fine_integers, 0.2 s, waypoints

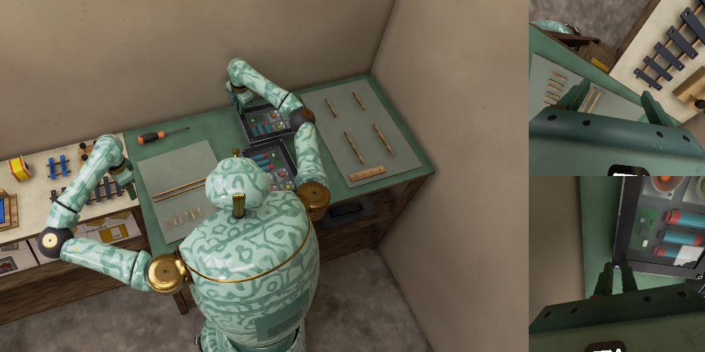R 689 -281 856, 0 -1 -100, -98 -18 0, 15. L 524 241 916, 0 0 -100, 98 21 0, 90. Base. Camera -295 251 2138, 44 -30 -85, -50 -86 5
68948,-28051,85590,24124,-20042,108,1529,52429,24123,91580,-19720,-24397,11,9019,0,0,0

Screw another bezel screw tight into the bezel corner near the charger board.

68903,-27970,85606,25056,-18860,101,729,52389,24150,91588,-19721,-24397,8,9019,0,11,4
